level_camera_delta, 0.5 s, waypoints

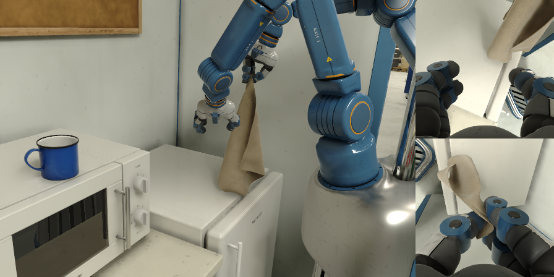R 151 182 1223, -32 94 12, -81 -34 47, 0, tips 0 -6 116, 16 8 120, -19 3 117. L 41 306 1083, 7 77 63, 100 -2 -8, 60, tips 0 42 116, 15 -40 117, -15 -41 117. Camera 1426, 1 31 95, 100 -5 0

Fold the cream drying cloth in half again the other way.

R502489509511500494500t500515488i499485491m504490494 L493523488517505498501t500500499i500499500m500500500
